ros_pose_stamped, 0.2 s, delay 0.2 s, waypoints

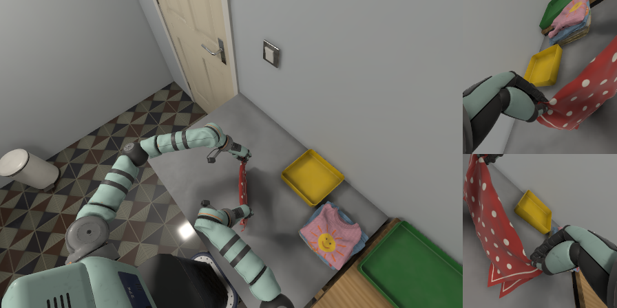R 473 45 157, 6 -2 -100, 97 -24 6, 0, tips 11 37 103, 17 43 105, 2 43 104. L 616 223 158, 5 -4 -100, -72 69 -6, 0, tips 11 -38 102, 17 -46 105, 3 -45 104. Base. Camera 394 -127 983, 22 43 -88, 78 -61 -11
right_pose: {position: {x: 0.4733, y: 0.0452, z: 0.1570}, orientation: {x: 0.788, y: 0.614, z: 0.017, w: 0.024}}
right_gripper: {position: 0.0000}
right_thumb: {thumb_x: 0.0112, thumb_y: 0.0370, thumb_z: 0.1029}
right_index: {index_x: 0.0171, index_y: 0.0432, index_z: 0.1048}
right_middle: {middle_x: 0.0021, middle_y: 0.0430, middle_z: 0.1042}
left_pose: {position: {x: 0.6158, y: 0.2230, z: 0.1577}, orientation: {x: -0.394, y: 0.919, z: -0.026, w: 0.014}}
left_gripper: {position: 0.0000}
left_thumb: {thumb_x: 0.0112, thumb_y: -0.0378, thumb_z: 0.1020}
left_index: {index_x: 0.0166, index_y: -0.0462, index_z: 0.1048}
left_middle: {middle_x: 0.0027, middle_y: -0.0454, middle_z: 0.1037}
base: {forward: 0.0000, left: 0.0000, turn_left: 0.000}

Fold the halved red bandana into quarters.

right_pose: {position: {x: 0.4483, y: 0.0654, z: 0.1493}, orientation: {x: 0.792, y: 0.610, z: 0.016, w: 0.022}}
right_thumb: {thumb_x: 0.0162, thumb_y: 0.0589, thumb_z: 0.0911}
right_index: {index_x: 0.0165, index_y: 0.0262, index_z: 0.0958}
right_middle: {middle_x: 0.0036, middle_y: 0.0360, middle_z: 0.1009}
left_pose: {position: {x: 0.5905, y: 0.2430, z: 0.1502}, orientation: {x: -0.393, y: 0.919, z: -0.025, w: 0.012}}
left_thumb: {thumb_x: 0.0154, thumb_y: -0.0570, thumb_z: 0.0915}
left_index: {index_x: 0.0169, index_y: -0.0292, index_z: 0.0965}
left_middle: {middle_x: 0.0037, middle_y: -0.0387, middle_z: 0.1006}
